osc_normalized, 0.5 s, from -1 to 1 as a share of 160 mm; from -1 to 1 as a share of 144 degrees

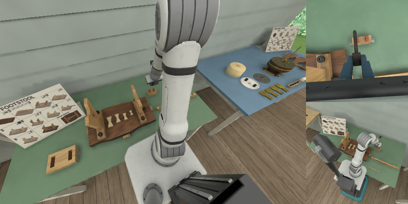R 498 -141 228, 42 -6 -90, -12 -99 1, 17. Base. Camera -12 116 777, 52 -27 -81, -46 -89 0

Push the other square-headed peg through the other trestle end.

[0.321, 0.365, 0.195, 0.002, 0.000, -0.088, 1.00, 0.000, 0.000, 0.000]
